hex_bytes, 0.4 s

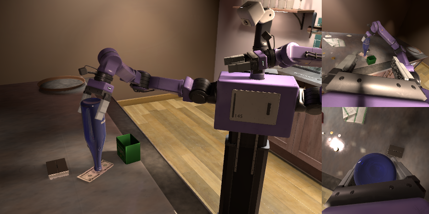R -257 412 975, -33 85 -41, -79 0 61, 87. L 252 245 1040, -98 18 7, 6 -3 100, 94. Camera 663, 0 37 93, 100 0 0

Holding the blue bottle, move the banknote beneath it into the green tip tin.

85C57883A6FA8009825C9586559AA69287197B6000
